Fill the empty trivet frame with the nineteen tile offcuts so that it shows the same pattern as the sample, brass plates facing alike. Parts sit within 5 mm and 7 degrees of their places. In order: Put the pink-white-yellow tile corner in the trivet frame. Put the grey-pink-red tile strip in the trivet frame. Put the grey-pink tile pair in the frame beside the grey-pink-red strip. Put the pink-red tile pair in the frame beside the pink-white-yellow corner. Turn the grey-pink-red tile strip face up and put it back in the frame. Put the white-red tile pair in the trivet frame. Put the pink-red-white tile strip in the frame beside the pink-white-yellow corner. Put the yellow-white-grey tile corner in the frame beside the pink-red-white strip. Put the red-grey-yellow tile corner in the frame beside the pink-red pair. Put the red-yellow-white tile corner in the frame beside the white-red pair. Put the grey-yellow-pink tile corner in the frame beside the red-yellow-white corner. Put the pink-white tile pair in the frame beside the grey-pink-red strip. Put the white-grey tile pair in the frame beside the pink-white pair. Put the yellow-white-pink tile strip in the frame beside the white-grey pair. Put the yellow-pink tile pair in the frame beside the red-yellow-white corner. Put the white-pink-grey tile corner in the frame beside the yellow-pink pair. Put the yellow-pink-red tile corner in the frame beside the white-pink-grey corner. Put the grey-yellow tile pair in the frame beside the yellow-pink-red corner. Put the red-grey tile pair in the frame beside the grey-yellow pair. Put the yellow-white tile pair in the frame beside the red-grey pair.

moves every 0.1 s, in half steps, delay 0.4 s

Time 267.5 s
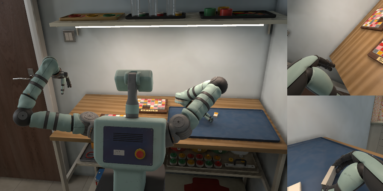C524 R593692587574564522530499405044t513511604i518568605m503567605e592625556 L387637584500600499486499401081t513510603i518411604m503410605e356641512

R498500496
hold
hold
hold
R501498497502500499500t500505500i500496500m500499500
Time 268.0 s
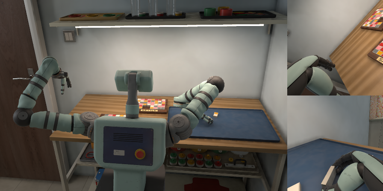C524 R593694587576560523529499404044t513511604i518568605m503567605e590626558 L387637584500600499486500401081t513510603i518411604m503410605e356641512

Rt499500500i500499500m500499500
Rt500499500i500501500m500501500
Rt500499500i500502500m500502500
Rt500498500i500503500m500503500
Rt500497500i500503500m500504500
Rt500496500i500504500m500505500
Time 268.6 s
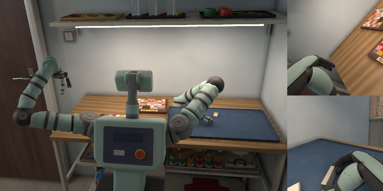C524 R593694587577560523529500404046t512510605i518569605m503567605e590626558 L387637584500600499486500401081t513510603i518411604m503410605e356641512

Ri500502500
hold
hold
hold
hold
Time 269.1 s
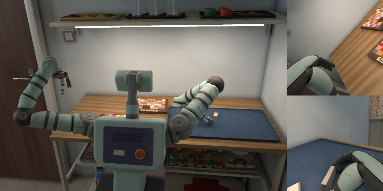C524 R593694587577560523529500404054t512506605i518574605m503572605e591626558 L387637584500600499486500401081t513510603i518411604m503410605e356641512

hold
R501494497
R501488497
R501482497
R501476497496494502500
R501472497489484505500
R501474497479468511500
R500478496468448516500
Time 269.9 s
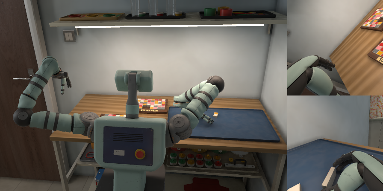C524 R593692587576560523529500404055t512506605i518574605m503573605e590624557 L387637584500600499486500401081t513510603i518411604m503410605e356641512

R502482495461436520500
R502488495458430523500e541496435
R500492496454426525500e565530428
R501496497453424523500e572552424
R502500499453424523500e567568424
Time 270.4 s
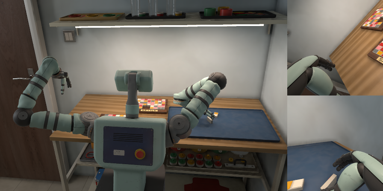C524 R592687587557575533564485424055t512506605i518574605m503573605e592617547 L387637584500600499486499401081t513510603i518411604m503410605e356641512

R500502500453424523500e557576429
R501504502455428522500
R501504502459432520500e525548456
R500504500471450514500
R501500497487478506500
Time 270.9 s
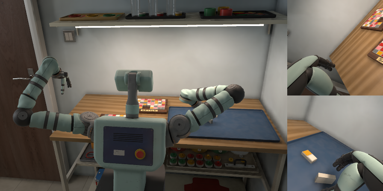C524 R591687586514597519599487494055t512506605i518574605m503573605e609631525 L387637584500600499486500401081t513510603i518411604m503410605e356641512

hold
hold
hold
R504506500t500505500i500494500m500494500
R509516500t500511500i500489500m500489500
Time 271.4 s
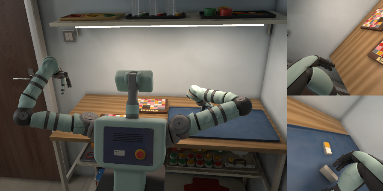C524 R590688586499600500595500531055t512506605i518574605m503573605e613638518 L387637584500600499486500401081t513510603i518411604m503410605e356641512

R509516500t500503500i500495500m500495500
R504510498t500505500i500497500
R498502496t500501500i500498500m500498500
R496498496t500503500i500495500m500495500
R493496495t500504500i500495500
R491494496t500502500i500499500m501500500
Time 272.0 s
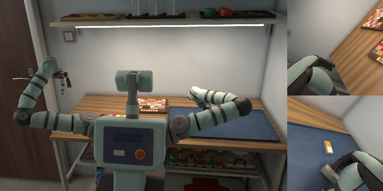C524 R592692587500600500595500531041t512512605i518566605m503565605e613639518 L387637584500600499486500401081t513510603i518411604m503410605e356641512

R491492496t501507499i500496499m500499499
R493490495t500501500i500499500m500499500
R498488496t500504500i500497500m500497500
R504484500t500499500i500501500m500499500
R507484501i500501500
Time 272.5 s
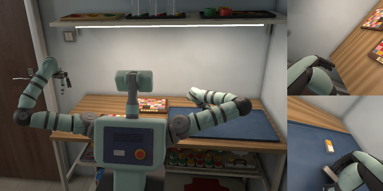C524 R590692586500600500595500531034t513516605i518562605m503562605e613638519 L387637584500600499486500401081t513510603i518411604m503410605e356641512

R507486501t500499500m500501500
hold
hold
R501498497
hold
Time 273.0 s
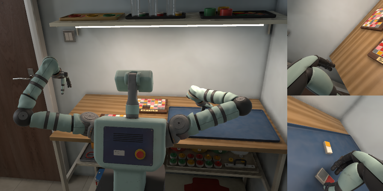C524 R590689586499600500595500531030t513518604i518561605m503561605e613638518 L387637584500600499486500401081t513510603i518411604m503410605e356641512

R501500497
R502514499499500498500
R502530499
R502528499
R501520497
hold
R499500498
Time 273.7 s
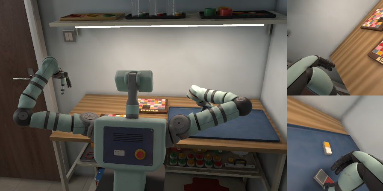C524 R591691586500600500595500531031t513518605i518561605m503561605e613638519 L387637584500600500486500401081t513510603i518411604m503410605e356641512

hold
hold
Rt500503500i500498500m500498500
Rt500505500i500496500m500495500
Rt500505500i500496500
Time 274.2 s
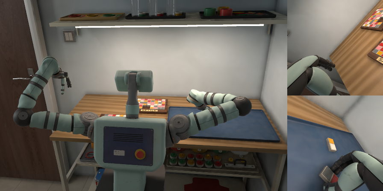C524 R591695586500600500595500531031t513518605i518561605m503561605e613639520 L387637584500600499486500401081t513510603i518411604m503410605e356641512

Rt500505500i500496500m500495500
Rt500504500i500496500m500495500
Rt500499500i500495500m500501500
Rt500503499i500499500m500500499
Rt500508498i500497499m500499499
Rt501512497i499496498m500497499
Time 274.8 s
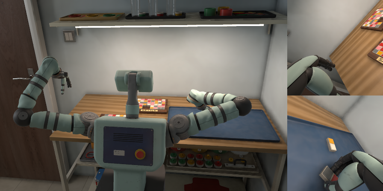C524 R591695586500600500595500531022t513522605i518557605m503556605e613639520 L387637584500600499486500401081t513510603i518411604m503410605e356641512

Rt501510497
R501496497t501509498i500494499m500496499
R501488497i500494499
R498478501
R484468512500504500500
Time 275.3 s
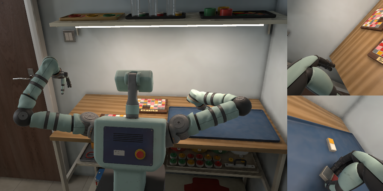C524 R591695586500600500595500531020t513524604i517556605m503556605e613639520 L387637584500600499486500401081t513510603i518411604m503410605e356641512

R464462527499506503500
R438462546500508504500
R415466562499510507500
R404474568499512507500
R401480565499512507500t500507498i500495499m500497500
